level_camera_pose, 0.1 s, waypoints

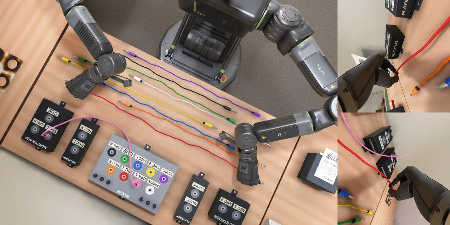R -331 1031 211, -63 72 31, -47 -2 -88, 2, tips 15 34 125, 16 58 126, 6 45 63, -10 42 57, -22 41 52. L 332 1098 -130, 62 71 -33, 43 3 90, 1, tips 15 -36 124, 16 -60 126, 7 -44 65, -10 -41 57, -21 -41 52. Base. Camera 1150, 1 99 11, 100 -1 0
R417758303437572531453498412002t500500500i500500500m500500500r500500500l500500500 L583774218562571467543503590001t500500500i500500500m500500500r500500500l500500500 B500500500

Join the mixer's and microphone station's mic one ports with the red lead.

R423735293448582525449493414000t500505498i500494498m500499502r500500502l501499501 L580765215552581472533512594001t501494498i501507498m500500499r499498499
